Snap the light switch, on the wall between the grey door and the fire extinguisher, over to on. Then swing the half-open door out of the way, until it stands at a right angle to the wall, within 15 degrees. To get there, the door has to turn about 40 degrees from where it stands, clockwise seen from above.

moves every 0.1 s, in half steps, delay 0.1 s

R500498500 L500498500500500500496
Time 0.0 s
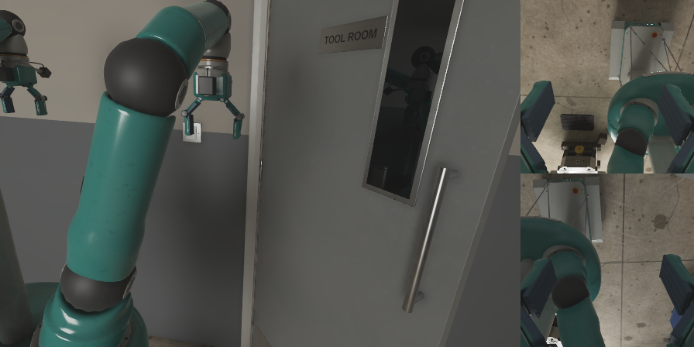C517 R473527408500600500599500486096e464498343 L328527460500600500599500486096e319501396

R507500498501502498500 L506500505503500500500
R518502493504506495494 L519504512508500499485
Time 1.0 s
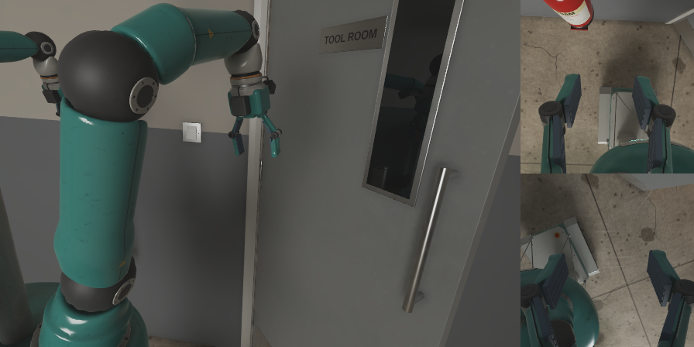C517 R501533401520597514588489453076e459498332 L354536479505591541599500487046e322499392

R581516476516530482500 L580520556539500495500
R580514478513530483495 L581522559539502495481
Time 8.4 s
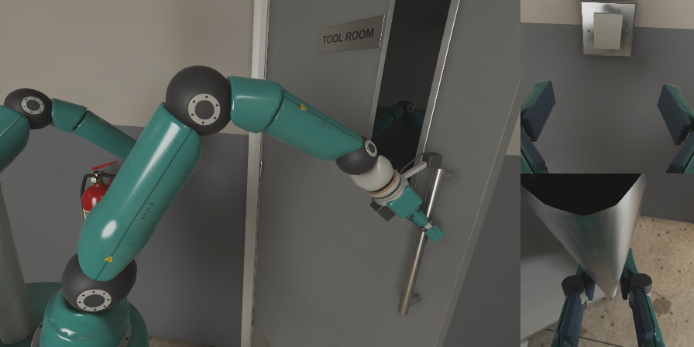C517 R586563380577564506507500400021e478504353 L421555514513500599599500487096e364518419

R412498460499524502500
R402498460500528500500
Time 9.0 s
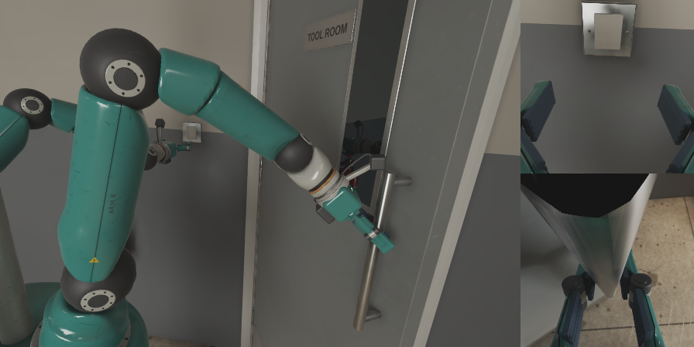C517 R556563367575564484480500402020e457496344 L421555514513500599599500487096e364518419

R396498478502528501500
R396498481500530500500
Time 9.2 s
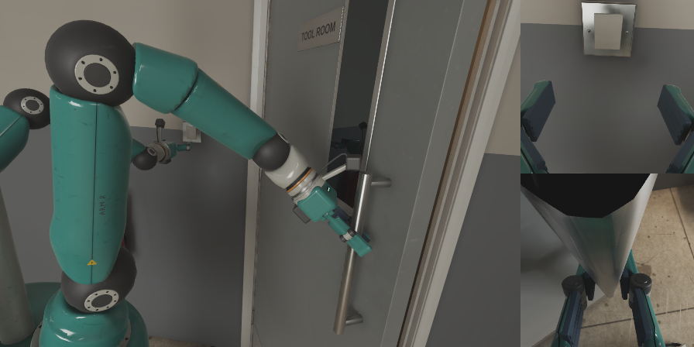C517 R544563364573564477470500405020e451495339 L421555514513500599599500487096e364518419

R397498484500530500500
R396498488502528501500
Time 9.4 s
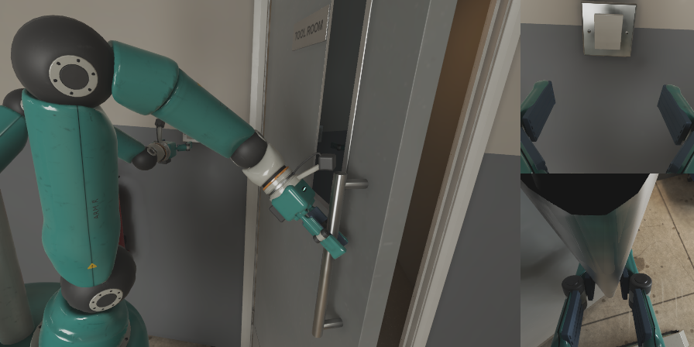C517 R533563362571564469460499408020e447495334 L421555514513500599599500487096e364518419

R395498492502528501500
R395498495502530501500
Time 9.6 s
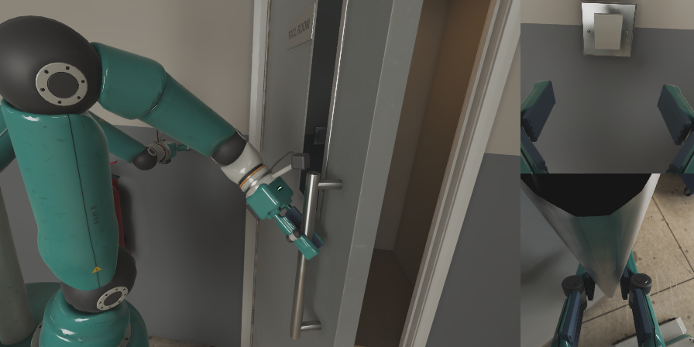C517 R521563360567564463452500412021e446497327 L421555514513500599599500487096e364518419

R397498499502530501500
R399498503500530500500
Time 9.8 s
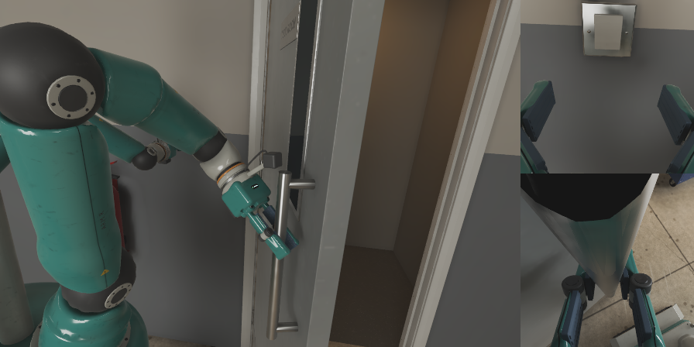C517 R510563359563564456443500418021e449499322 L421555514513500599599500487096e364518419

R401498507500528500500
R416498508500524500500
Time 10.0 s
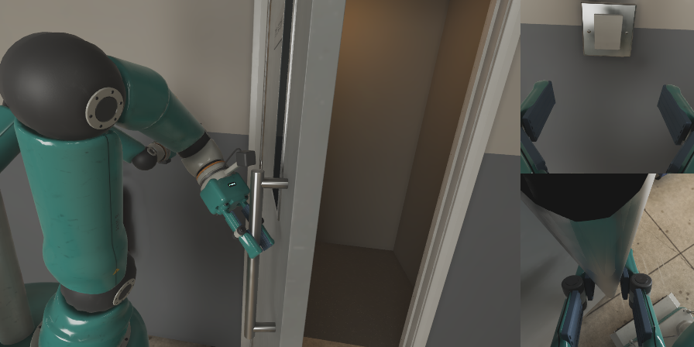C517 R501563359560564452437500422021e455501321 L421555514513500599599500487096e364518419

R433498509499520502500
R456498509500514503500
